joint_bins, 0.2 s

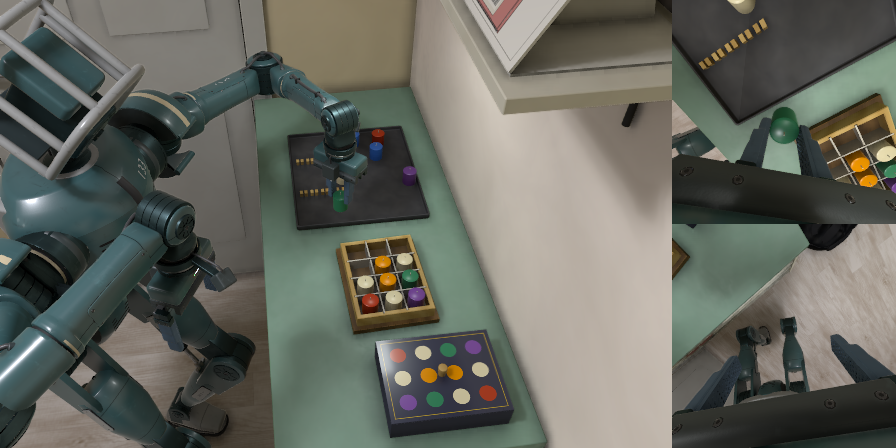R joints 126 45 -91 121 -56 97 -102, 319 -149 1093, 0 0 -100, 0 -100 0, 110. L joints 77 71 -70 113 89 -99 113, 404 339 934, -1 0 -100, 95 -31 -1, 33. Torso joints 342. Base. Camera 712 -618 1865, -22 66 -71, 95 30 -1

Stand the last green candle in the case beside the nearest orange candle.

128 128 128 128 128 128 128 255 131 92 126 111 122 123 146 62 128 128 128 128
